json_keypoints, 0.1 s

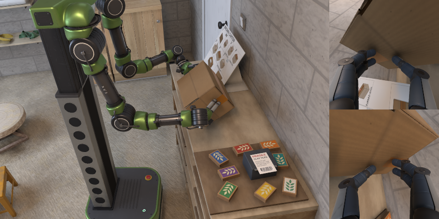R 589 -34 163, 47 87 -14, 39 -6 92, 35, tips 0 -27 145, 12 26 146, -12 26 146. L 524 266 162, 68 -73 4, -11 -16 -98, 35, tips 0 26 145, 12 -27 147, -12 -26 147. Base. Camera 503 -1363 1193, -10 78 -61, 99 6 -8
{"right": {"points": [532.6, -138.8, 179.6, 578.4, -32.6, 137.2, 600.1, -36.1, 188.0], "thumb": [0.0, -26.8, 145.1], "index": [11.5, 25.6, 146.2], "middle": [-11.5, 25.8, 146.3]}, "left": {"points": [442.8, 354.1, 157.3, 521.2, 261.9, 134.8, 527.5, 270.5, 189.0], "thumb": [0.0, 26.1, 145.3], "index": [11.5, -26.5, 146.7], "middle": [-11.5, -25.9, 146.9]}, "base": [0.0, 0.0, 0.000]}

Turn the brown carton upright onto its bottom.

{"right": {"points": [523.3, -130.1, 182.9, 564.4, -29.0, 125.3, 597.2, -31.8, 172.2], "thumb": [0.0, -28.3, 146.0], "index": [11.5, 25.5, 146.2], "middle": [-11.5, 25.6, 146.4]}, "left": {"points": [430.1, 340.4, 157.6, 510.7, 254.9, 119.7, 528.1, 267.0, 173.3], "thumb": [0.0, 27.8, 145.1], "index": [11.5, -26.4, 146.9], "middle": [-11.5, -26.2, 146.9]}, "base": [0.1, -0.2, 0.000]}
